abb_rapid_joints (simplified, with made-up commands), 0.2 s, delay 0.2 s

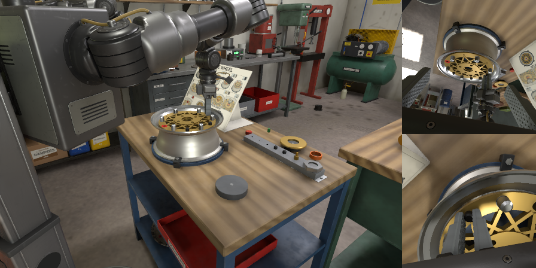R joints 106 25 -118 97 -68 12 35, 547 -215 134, 0 0 -100, -81 -58 0, 12. L joints 105 32 -92 89 -66 42 51, 536 110 307, -21 -60 -77, 94 -33 0, 110. Torso joints 790. Base. Camera -295 -621 477, 80 42 -43, 46 -89 -1
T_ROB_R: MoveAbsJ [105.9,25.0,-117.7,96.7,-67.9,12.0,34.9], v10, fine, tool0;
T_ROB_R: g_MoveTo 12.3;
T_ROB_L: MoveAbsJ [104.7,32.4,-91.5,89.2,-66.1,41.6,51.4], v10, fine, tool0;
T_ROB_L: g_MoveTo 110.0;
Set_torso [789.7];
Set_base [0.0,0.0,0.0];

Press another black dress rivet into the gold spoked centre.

T_ROB_R: MoveAbsJ [105.8,25.3,-117.6,97.0,-67.6,11.5,35.0], v10, fine, tool0;
T_ROB_R: g_MoveTo 25.2;
T_ROB_L: MoveAbsJ [104.7,32.4,-91.6,89.2,-66.0,41.5,51.4], v10, fine, tool0;
Set_base [0.1,0.0,0.0];
